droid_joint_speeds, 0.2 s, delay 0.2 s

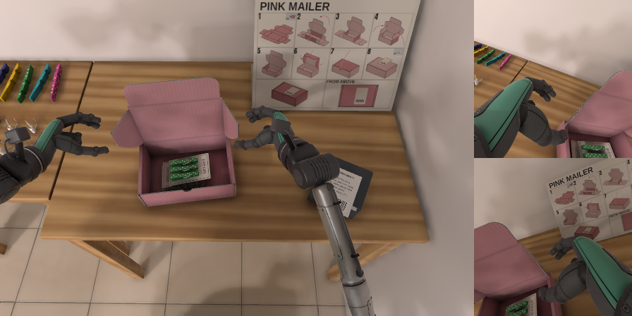R joints 34 32 -15 100 45 -54 62, 639 -161 176, 29 76 -58, 93 -37 -3, 66, tips 15 7 125, 23 89 125, 6 87 125, -10 40 66, -22 40 59. L joints 53 59 -51 105 45 -36 95, 624 174 174, 33 -74 -59, -90 -43 3, 66, tips 15 -6 124, 24 -89 125, 7 -87 125, -10 -40 65, -21 -39 58. Torso joints 222. Base. Camera 228 -143 781, 49 0 -87, 0 -100 0

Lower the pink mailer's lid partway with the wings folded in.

[0.68, -0.34, -0.05, -1.23, 0.98, -0.29, -1.42, 0.32, 0.000, 0.000, 0.000, 0.000, 0.000, 0.000, 0.000, 0.000, 0.000, 0.000, 0.000, 0.000, 0.000, 0.000, 0.000, -0.06, -0.66, 0.52, -1.07, 1.80, -0.45, -2.45, 0.32, 0.000, 0.000, 0.000, 0.000, 0.000, 0.000, 0.000, 0.000, 0.000, 0.000, 0.000, 0.000, 0.000, 0.000, 0.000, 0.001, 0.000, 0.000, 0.00]
